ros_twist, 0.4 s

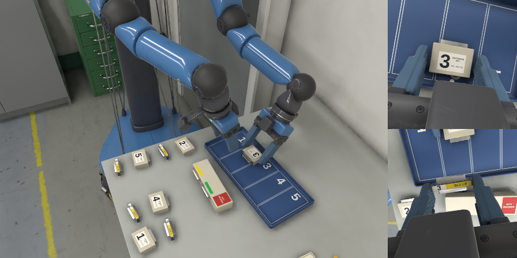R 639 115 117, -6 25 -97, 97 24 0, 54. L 637 212 25, 13 -56 -82, -97 -23 0, 66. Camera 1178 -143 769, -66 21 -72, 31 95 -1

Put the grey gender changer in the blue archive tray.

right_twist: {linear: {x: -0.009, y: 0.008, z: -0.015}, angular: {x: 0.00, y: 0.00, z: -0.09}}
right_gripper: {position: 0.038}
left_twist: {linear: {x: -0.002, y: 0.010, z: 0.024}, angular: {x: 0.00, y: 0.00, z: 0.00}}
left_gripper: {position: 0.066}
